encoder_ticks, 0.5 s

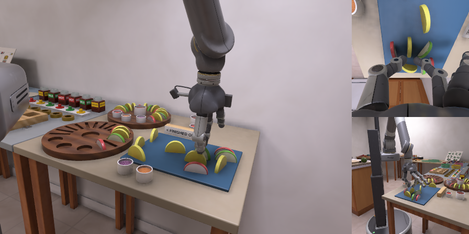R joints 80 38 1 112 -1 29 -48, 181 -509 80, 8 -7 -99, 72 -68 10, 16, tips 0 -21 176, 30 125 157, 0 18 178, -30 125 157. Torso joints 870. Base. Camera -326 -196 333, 88 -38 -29, -38 -92 7
2954,2481,2064,3324,2033,2380,1501,16,0,-21,176,30,125,157,0,18,178,-30,125,157,870,0,0,2048

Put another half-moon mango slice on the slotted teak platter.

2954,2506,2065,3322,2042,2351,1507,17,0,-21,176,30,125,157,0,18,178,-30,125,157,870,0,0,2048
